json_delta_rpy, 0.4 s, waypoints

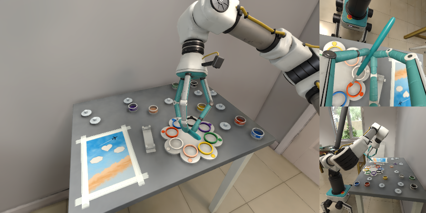R 484 -15 130, -54 28 -79, 35 93 9, 6, tips 0 -13 198, 4 6 197, -5 6 197. Base. Camera 244 174 441, 72 -31 -62, -39 -92 1

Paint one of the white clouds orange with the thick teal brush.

{"arm": {"position": {"x": 2.6, "y": 89.9, "z": -5.6}, "rotation": {"roll": -3.0, "pitch": -2.3, "yaw": 12.7}, "grip": 0.00, "thumb": {"thumb_x": 0.0, "thumb_y": 14.9, "thumb_z": -4.9}, "index": {"index_x": -11.4, "index_y": -9.7, "index_z": -6.3}, "middle": {"middle_x": 12.9, "middle_y": -10.1, "middle_z": -6.2}}, "base": {"forward": 0.0, "left": 0.1, "turn_left": 0.0}}
